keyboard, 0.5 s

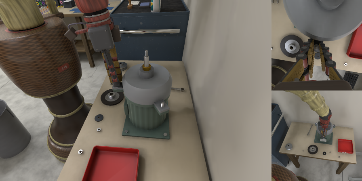R -84 289 390, 9 100 -2, 11 -3 -99, 12. Camera 1191, -4 66 75, 100 6 0

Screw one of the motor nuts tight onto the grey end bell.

> z15
